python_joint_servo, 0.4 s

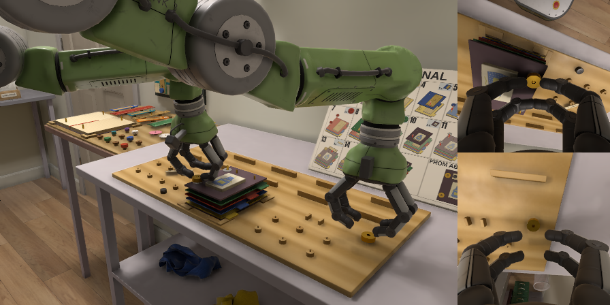R joints 12 -17 72 30 143 109 -144, 458 -282 845, -9 -1 -100, 13 -99 0, 32, tips 18 -24 131, 18 24 131, -18 24 130, -18 -23 131. L joints -30 -44 73 64 23 -102 -8, 389 61 868, 19 6 -98, -33 95 0, 17, tips 19 16 130, 18 -17 131, -18 -5 129, -18 5 130. Torso joints 800. Base. Camera -100 -529 1183, 66 68 -33, 71 -70 -2
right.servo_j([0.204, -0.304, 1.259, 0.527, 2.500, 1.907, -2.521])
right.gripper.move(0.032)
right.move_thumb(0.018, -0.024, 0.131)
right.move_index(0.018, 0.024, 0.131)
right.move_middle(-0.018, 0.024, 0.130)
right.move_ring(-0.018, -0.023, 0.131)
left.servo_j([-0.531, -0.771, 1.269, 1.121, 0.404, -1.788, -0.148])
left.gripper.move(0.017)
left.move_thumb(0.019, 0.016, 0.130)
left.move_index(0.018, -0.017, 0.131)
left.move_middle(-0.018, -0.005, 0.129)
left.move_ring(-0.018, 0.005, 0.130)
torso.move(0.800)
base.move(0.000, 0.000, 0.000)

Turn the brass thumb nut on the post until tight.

right.servo_j([0.204, -0.301, 1.257, 0.525, 2.500, 1.908, -2.521])
right.move_middle(-0.018, 0.023, 0.130)
left.servo_j([-0.498, -0.772, 1.218, 1.179, 0.441, -1.722, -0.619])
left.gripper.move(0.002)
left.move_thumb(0.019, -0.009, 0.112)
left.move_index(0.018, 0.019, 0.100)
left.move_middle(-0.018, 0.027, 0.098)
left.move_ring(-0.018, -0.027, 0.099)
